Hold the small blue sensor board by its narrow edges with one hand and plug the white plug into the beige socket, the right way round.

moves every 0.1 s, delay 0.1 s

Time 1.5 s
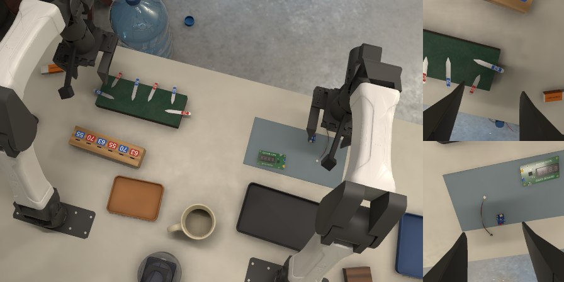C576 R570710300498600497404499527075 L428711339500600498404501526075

hold
R500508505500499500500
R500521512501497499461
R501533517502496499500
R499540517501494499500
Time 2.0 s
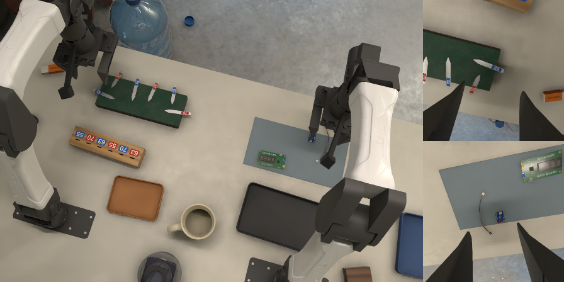C576 R571715304499600500403499525040 L428711339500600498404501527075

R498534513
R498521506499496499500
R499510501
hold
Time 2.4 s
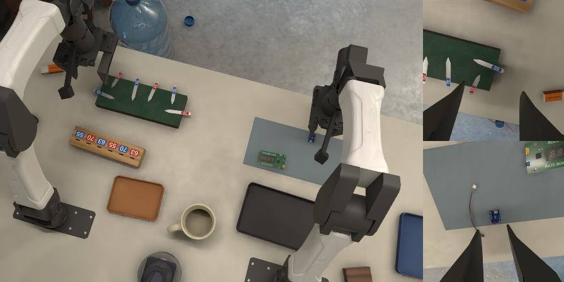C576 R570722307500600501402500521036 L428711339500600498404501526075

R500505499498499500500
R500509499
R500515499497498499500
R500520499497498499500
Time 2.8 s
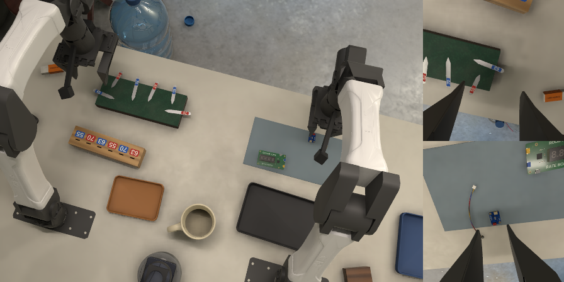C576 R570724308500600501402500521036 L428711339500600498404501526075

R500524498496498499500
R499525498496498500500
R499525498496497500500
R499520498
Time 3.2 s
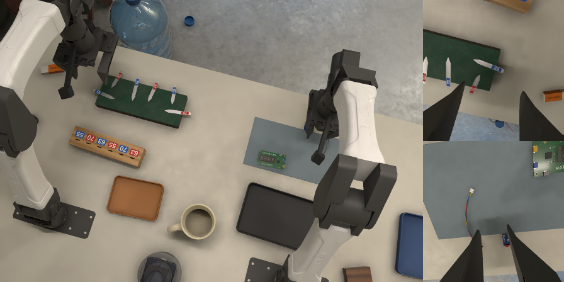C576 R570731307500600498402501520036 L428711339500600498404501526075

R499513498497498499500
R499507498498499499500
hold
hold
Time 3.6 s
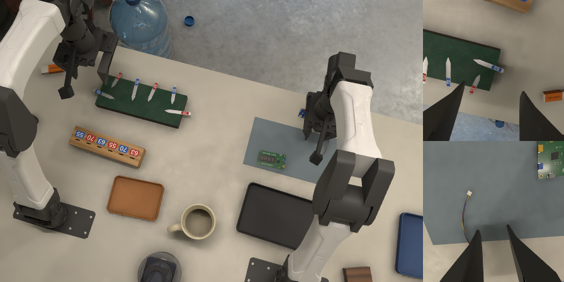C576 R570733307500600497402501519036 L428711339500600498404501526075

R497504505498501500500
R492500516498505500500
R490498526499508500500
R489498531500509499500
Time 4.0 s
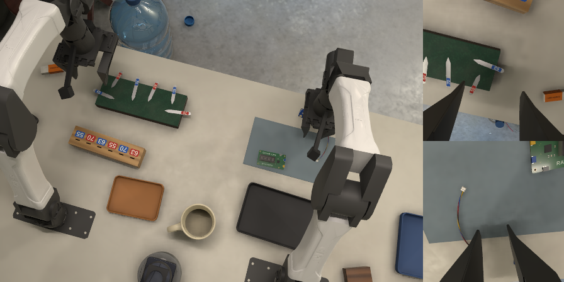C576 R568732312500600496403501524036 L428711339500600498404501527075

R489502530500509500500
R488508529499509500500
R490509521499507501500
R493507511
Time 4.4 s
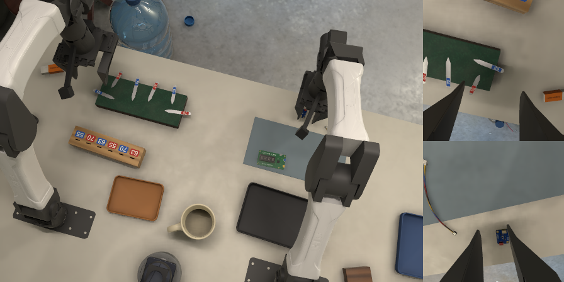C576 R565733323500600497406501535036 L428711339500600498404501526075

hold
hold
R497504501499501500500
R496506503500502501500
R496507505500503501500
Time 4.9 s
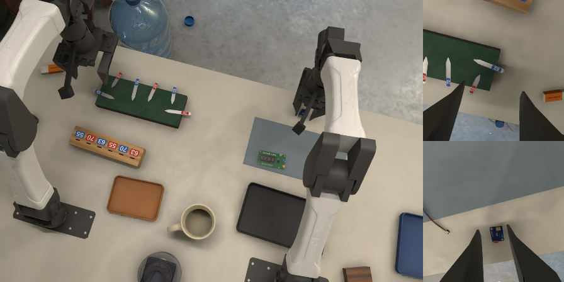C576 R564733324500600497407501536036 L428711339500600498404501526075

R496509504
R497510503
R497509502500501501500
R497508501
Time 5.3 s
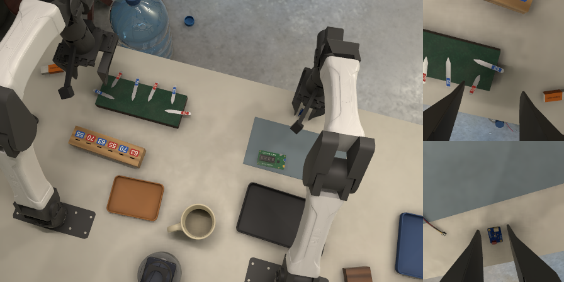C576 R564735325500600497407501538036 L428711339500600498404501526075

hold
hold
hold
R497506499499500501491
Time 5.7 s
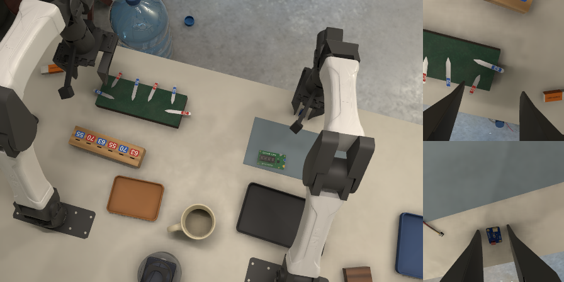C576 R564735325500600498408500538036 L428711339500600498404501526075

hold
hold
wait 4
R497506499499500501497
hold
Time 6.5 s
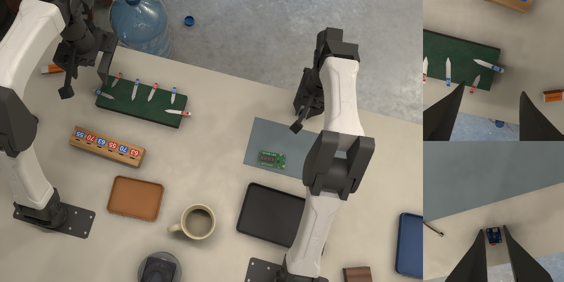C576 R564736325500600498408500538027 L428711339500600498404501526075

R497506499499501501497
hold
R497506499499500501497
hold
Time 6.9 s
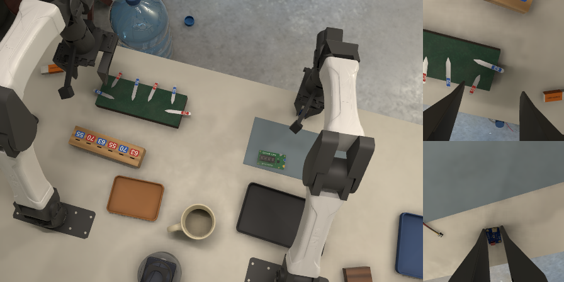C576 R564736325499600498408500538018 L428711339500600498404501526075

R497506499499500500497
hold
R498506498499500501497
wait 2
R500496509503500500500 L514500502500496496500
R502486520508500499500 L529499504501491491500
R502473532513499498500 L541498506501487487500
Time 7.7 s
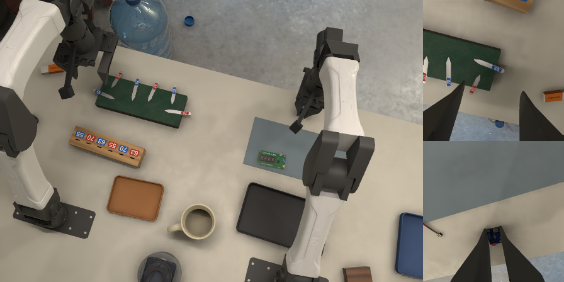C576 R564734326500600500408500538017 L431711339503600498403504524075

R500466534515497498500 L548498506500487485461
R492464529516490497500 L554496505498486484500
R482466521515482495500 L557493504497485482500
R474466512515476493500 L559489502495485481500
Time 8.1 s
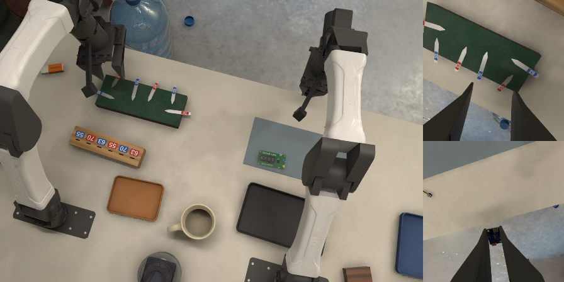C576 R564723338502598520405496531017 L448710340522598499403522506036

R471463506516473491500 L560485500493485481500
R469461500517472490500 L562482498490485480500
R468462497518472489500 L562480496488486479500
R469467492518472489500 L560477493486488480500
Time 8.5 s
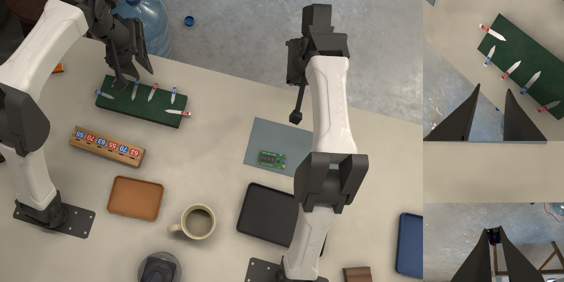C576 R553712340502592538400504497017 L469704340546589497412545484036

R470472487516472488500 L558473491484489481500
R470477483516473488500 L557469488482491481500
R471480481516474487500 L554468486481492482500
R473482479516475487500 L551469483480494483500
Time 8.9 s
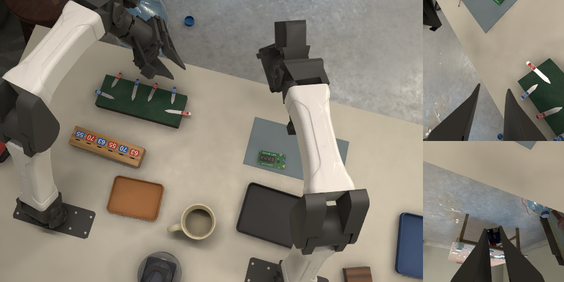C576 R541703336497582557409521465017 L490693335567574488428558461036

R477482478516476488500 L548472481480496485500
R480484478516478489500 L545484482483498489500
R483487477515481489500 L543497484488500493500
R485490478514483490500 L539511486493501496500
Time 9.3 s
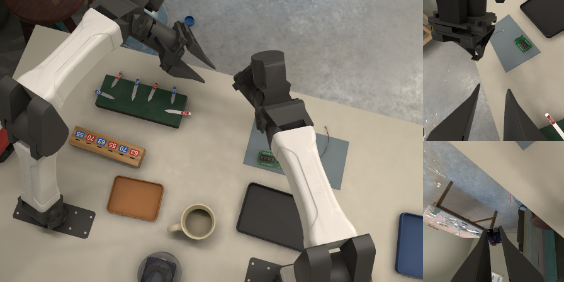C576 R532698328489571570427542446017 L507684329579557477441558444036

R487493480513485491500 L533519487
R492495486509491494500 L521518491
L511513495497500500500
R500497498502499498500
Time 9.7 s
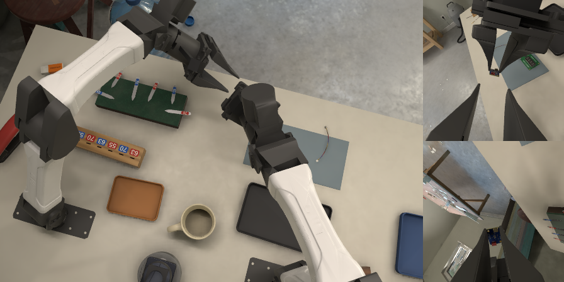C576 R527696322483563576441556441017 L517687325580554475442559443036

hold
hold
L506512498500500502500
L511517496501501502500
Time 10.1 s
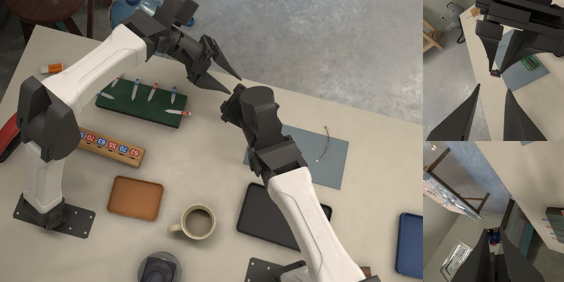C576 R527696322483563576442556441017 L518688325580554474443559443036

L515521495502501502500
L516522495501501502500
L516522495502501502500
L515522495
